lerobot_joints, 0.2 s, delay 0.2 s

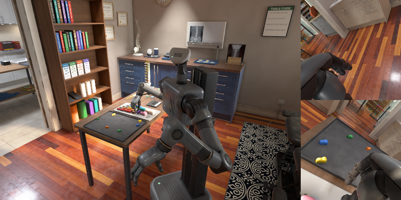R joints -35 21 53 126 79 -96 -56, 231 -505 70, 0 2 -100, 84 54 1, 9, tips 17 28 124, 25 65 125, 6 44 75, -13 40 67. L joints -7 48 37 133 60 -99 11, 422 455 259, 0 0 -100, -100 0 0, 96, tips 17 13 122, 29 -106 123, 6 -107 125, -18 -107 121. Torso joints 588. Base. Camera 586 1006 833, -28 -87 -39, -95 31 -1
{"right_j1.pos": -34.7, "right_j2.pos": 21.5, "right_j3.pos": 52.5, "right_j4.pos": 126.5, "right_j5.pos": 79.4, "right_j6.pos": -95.9, "right_j7.pos": -55.8, "right_grip.pos": 10, "right_thumb_x.pos": 16.9, "right_thumb_y.pos": 28.2, "right_thumb_z.pos": 123.9, "right_index_x.pos": 25.1, "right_index_y.pos": 64.5, "right_index_z.pos": 124.6, "right_middle_x.pos": 5.6, "right_middle_y.pos": 43.7, "right_middle_z.pos": 75.1, "right_ring_x.pos": -13.1, "right_ring_y.pos": 40.3, "right_ring_z.pos": 67.0, "left_j1.pos": -7.1, "left_j2.pos": 48.3, "left_j3.pos": 37.2, "left_j4.pos": 133.0, "left_j5.pos": 60.4, "left_j6.pos": -99.1, "left_j7.pos": 11.4, "left_grip.pos": 100, "left_thumb_x.pos": 16.9, "left_thumb_y.pos": 12.7, "left_thumb_z.pos": 122.0, "left_index_x.pos": 29.1, "left_index_y.pos": -106.0, "left_index_z.pos": 123.5, "left_middle_x.pos": 5.6, "left_middle_y.pos": -106.9, "left_middle_z.pos": 124.6, "left_ring_x.pos": -18.0, "left_ring_y.pos": -107.0, "left_ring_z.pos": 121.0, "t1.pos": 587.7, "forward.pos": 0.0, "left.pos": 0.0, "turn_left.pos": 0.0}

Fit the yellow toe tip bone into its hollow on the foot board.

{"right_j1.pos": -41.0, "right_j2.pos": 33.3, "right_j3.pos": 42.2, "right_j4.pos": 129.5, "right_j5.pos": 93.8, "right_j6.pos": -97.9, "right_j7.pos": -71.6, "right_grip.pos": 10, "right_thumb_x.pos": 16.8, "right_thumb_y.pos": 28.0, "right_thumb_z.pos": 124.0, "right_index_x.pos": 24.9, "right_index_y.pos": 64.8, "right_index_z.pos": 124.7, "right_middle_x.pos": 5.6, "right_middle_y.pos": 44.4, "right_middle_z.pos": 74.9, "right_ring_x.pos": -13.1, "right_ring_y.pos": 40.3, "right_ring_z.pos": 66.7, "left_j1.pos": -7.1, "left_j2.pos": 48.3, "left_j3.pos": 37.1, "left_j4.pos": 133.0, "left_j5.pos": 60.4, "left_j6.pos": -99.0, "left_j7.pos": 11.3, "left_grip.pos": 100, "left_thumb_x.pos": 16.8, "left_thumb_y.pos": 12.6, "left_thumb_z.pos": 122.0, "left_index_x.pos": 29.1, "left_index_y.pos": -106.0, "left_index_z.pos": 123.5, "left_middle_x.pos": 5.6, "left_middle_y.pos": -106.9, "left_middle_z.pos": 124.6, "left_ring_x.pos": -18.0, "left_ring_y.pos": -107.0, "left_ring_z.pos": 121.0, "t1.pos": 587.9, "forward.pos": -0.3, "left.pos": 0.0, "turn_left.pos": 0.0}
